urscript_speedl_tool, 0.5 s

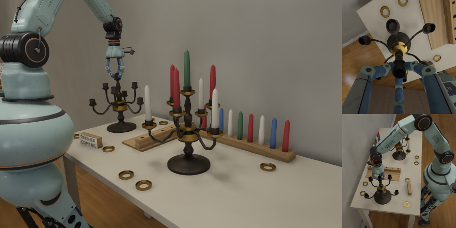R -290 158 1385, 0 100 0, -19 0 -98, 22, tips 0 -19 146, 17 10 146, -16 9 146. Base. Camera 1172, -1 26 96, 100 3 0

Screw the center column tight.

speedl(in_tool([0.000, 0.000, -0.001, 0.00, 0.00, 0.00]), a=5)
rq_move(188)
set_thumb([0.000, -0.051, 0.017])
set_index([0.056, 0.034, 0.027])
set_middle([-0.056, 0.036, 0.027])
set_base([0.000, 0.000, 0.000])
